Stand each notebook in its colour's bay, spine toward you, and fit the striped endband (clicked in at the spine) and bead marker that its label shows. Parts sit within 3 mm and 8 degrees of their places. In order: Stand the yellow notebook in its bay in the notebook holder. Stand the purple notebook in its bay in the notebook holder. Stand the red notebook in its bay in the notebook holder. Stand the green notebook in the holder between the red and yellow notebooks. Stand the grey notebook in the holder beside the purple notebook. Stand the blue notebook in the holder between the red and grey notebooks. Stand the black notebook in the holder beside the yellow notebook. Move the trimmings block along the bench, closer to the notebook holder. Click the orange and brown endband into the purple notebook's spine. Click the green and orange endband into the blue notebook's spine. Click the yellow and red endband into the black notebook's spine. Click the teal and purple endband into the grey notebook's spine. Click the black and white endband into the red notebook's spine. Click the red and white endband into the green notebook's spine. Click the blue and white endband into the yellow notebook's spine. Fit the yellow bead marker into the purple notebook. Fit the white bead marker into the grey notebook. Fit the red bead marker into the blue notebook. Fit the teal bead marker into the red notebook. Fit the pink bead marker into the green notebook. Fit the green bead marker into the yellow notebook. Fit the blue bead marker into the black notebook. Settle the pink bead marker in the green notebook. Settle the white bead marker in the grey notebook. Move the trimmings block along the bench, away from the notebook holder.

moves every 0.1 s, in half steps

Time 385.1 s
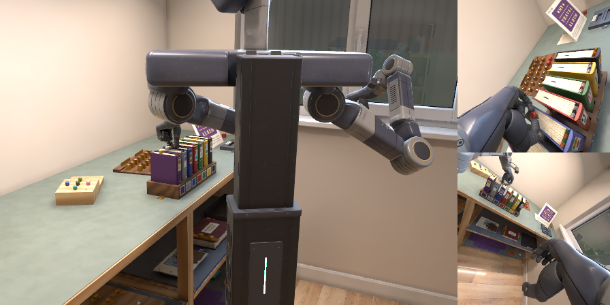C516 R613568616498599514428489569050t515514624i521579625m504579625r487580622l473582609e635578544 L452602645499600503555503417008t518470606i518438608m507456563r489457556l478459551e524567574

Lt500501500
hold
L499500498t500499500i500499500m500501504r500502502l501500502
hold
L498496497500502500500t500500499i499498500r500500502
L494476495500508500500t500501500r500500501l501500501
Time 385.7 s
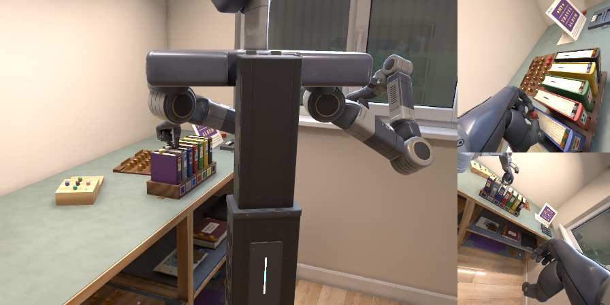C516 R613568616498599514428489569050t515514624i521579625m504579625r487580622l473582609e635578544 L452602644499600503555502416007t518469606i518437608m507457567r490459558l478460553e524567574

L486460491500514500500m500500503r500500503l501501502
L457474475500522500500m500500505r500500503l501501504
L427500457500528500500m500500505r500500504
L409518447499530498500m500500504r500499503l500500504e434506566
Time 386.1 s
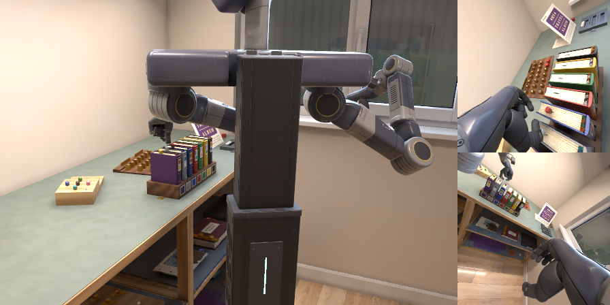C516 R613568616498599514428489569050t515514624i521579625m504579625r487580622l473582609e635578544 L443597640499600503541503409009t518470606i518436608m507457571r490459562l479461557e518565582

L407524447499532498500m500500503r500500502l500500502e419508569
L408526446500532500500r500500502l500500502e406514564
L408526446498532501500e394518558
L408526446498532501500e382516549
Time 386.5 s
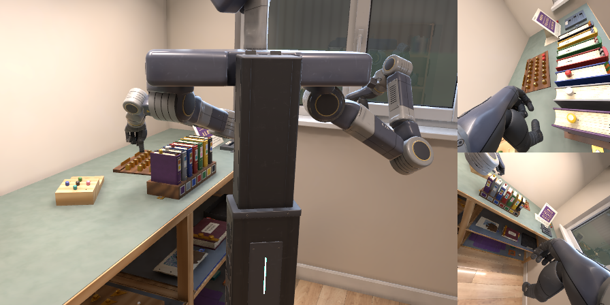C516 R613568616498599514428489569050t515514624i521579625m504579625r487580622l473582609e635578544 L423603628500600502518502402009t518470606i518436608m507457574r490459565l478461559e498568596

L408526446500532500500r500501501e375516539
L408526446500532500500e372518524
L408526446500532500500e369516511
L408526446498532501500e373514499
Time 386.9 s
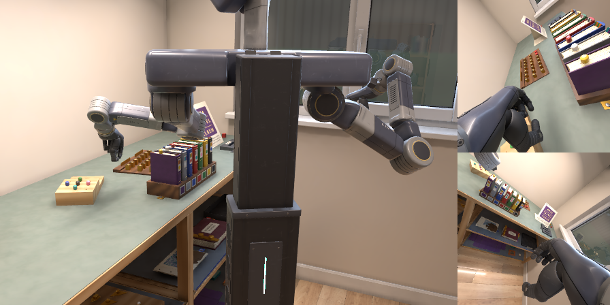C516 R613568616498599514428489569050t515514624i521579625m504579625r487580622l473582609e635578544 L403609617500600501494501400009t518470606i518436608m507457574r490460566l478461559e470571602

L407526447498532501500e375512488
L407526447500530500500e378508475
L408526446500530500500e384504466
L412528448498530501500e393502459
